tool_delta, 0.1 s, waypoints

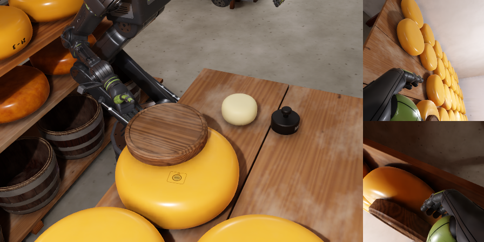R -213 743 939, 62 -25 -74, 16 97 -20, 60, tips 15 10 124, 21 85 126, 4 84 125, -12 85 122, -27 87 109. L 263 503 1288, -52 -9 -85, -76 -41 51, 96, tips 15 12 123, 21 -106 124, 4 -106 125, -13 -107 122, -28 -104 102. Camera 883, -5 64 76, 100 8 0

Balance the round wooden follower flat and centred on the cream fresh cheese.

R503503522501500500501t500500500i500500500m500500500r500500500 L500500500
